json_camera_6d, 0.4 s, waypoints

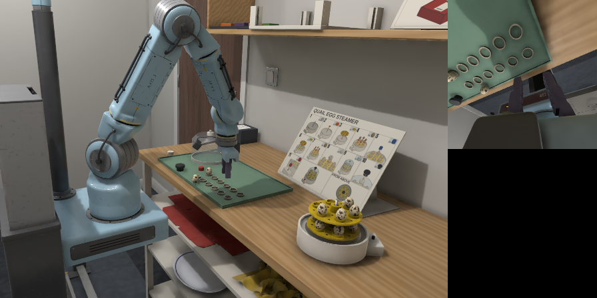R 4 69 1165, -4 95 30, 26 30 -92, 32. Base. Camera 514, 4 -95 -30
{"arm": {"position": [0.004, 0.069, 1.165], "rotation": [0.965, -0.043, 0.260, 0.261, 0.296, -0.919], "gripper": 0.032}, "base": [0.000, 0.000, 0.000]}

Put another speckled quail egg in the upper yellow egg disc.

{"arm": {"position": [-0.103, 0.063, 1.290], "rotation": [0.923, -0.078, 0.378, 0.384, 0.286, -0.878], "gripper": 0.032}, "base": [0.000, 0.000, 0.000]}
